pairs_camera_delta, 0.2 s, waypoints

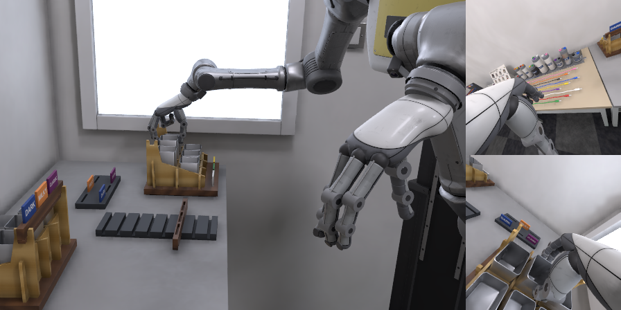R -196 -48 1473, -3 94 34, -100 -3 -1, 52, tips 13 16 134, 25 84 136, 7 84 136, -11 46 60. L 155 73 556, -3 95 31, 85 -14 51, 104, tips 9 10 133, 25 -112 135, 6 -113 135, -11 -113 131. Base. Camera 560, 4 -95 -31

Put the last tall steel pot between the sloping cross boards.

R: position x=-1 y=+14 z=+4 rotation rx=+0.1 ry=+0.0 rz=+0.1 grip=-14 thumb thumb_x=+2 thumb_y=+23 thumb_z=-4 index index_x=-1 index_y=-11 index_z=-2 middle middle_x=-1 middle_y=-11 middle_z=-3 ring ring_x=+0 ring_y=-2 ring_z=+2 | L: position x=+0 y=+0 z=+0 rotation rx=+0.0 ry=+0.0 rz=+0.1 | base forward=+0 left=+0 turn_left=+0.0
